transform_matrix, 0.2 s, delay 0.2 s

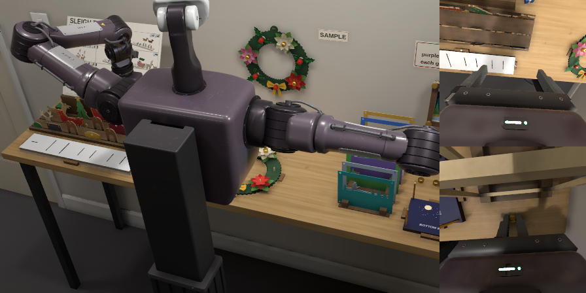R 265 -757 17, 24 0 -97, -1 -100 0, 14. L 372 422 210, 0 0 -100, 0 -100 0, 110. Base. Camera -958 -608 1242, 70 38 -60, 40 -91 -11
right matrix: 0.970 -0.008 0.242 0.265 -0.008 -1.000 0.000 -0.757 0.242 -0.002 -0.970 0.017; gripper: 0.014
left matrix: 1.000 0.001 -0.002 0.372 0.001 -1.000 0.000 0.422 -0.002 0.000 -1.000 0.210; gripper: 0.110
base: 0.000 0.000 0.000

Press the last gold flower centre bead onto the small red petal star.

right matrix: 0.970 -0.007 0.243 0.257 -0.007 -1.000 -0.002 -0.746 0.243 0.000 -0.970 0.048; gripper: 0.000
left matrix: 1.000 0.001 -0.002 0.372 0.001 -1.000 -0.001 0.422 -0.002 0.001 -1.000 0.210
